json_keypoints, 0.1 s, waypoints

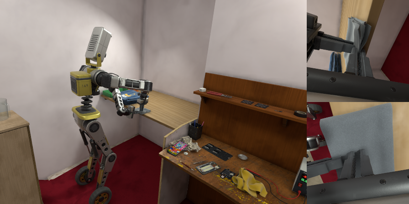R 467 -93 842, -2 14 -99, 99 13 0, 12. L 419 -105 832, 96 10 -25, -25 -2 -97, 4. Base. Camera -548 -1417 1492, 63 71 -32, 76 -64 6
{"right": {"points": [468.6, -110.4, 960.3, 451.0, -95.5, 841.5, 482.3, -91.4, 841.6]}, "left": {"points": [303.2, -117.2, 862.0, 415.6, -105.7, 819.9, 421.7, -105.2, 843.3]}, "base": [0.0, 0.0, 0.000]}

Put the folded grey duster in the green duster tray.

{"right": {"points": [471.5, -114.8, 971.2, 454.1, -100.2, 852.4, 485.4, -96.5, 852.4]}, "left": {"points": [303.7, -117.6, 863.7, 416.0, -106.0, 821.9, 421.3, -105.6, 841.1]}}
